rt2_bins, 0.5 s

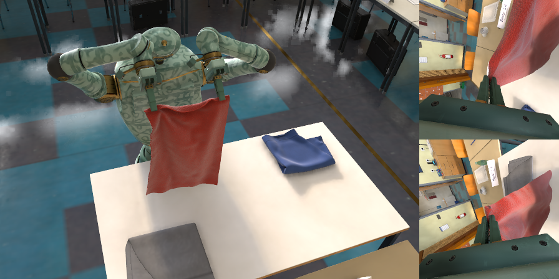R 484 -110 1347, 77 0 -64, -64 0 -77, 4. L 487 128 1342, 76 0 -65, -65 1 -76, 4. Base. Camera 1441 -277 2150, -67 26 -70, 32 95 4

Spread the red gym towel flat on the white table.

0 128 128 128 128 128 128 255 128 128 128 128 128 128 255 128 128 128
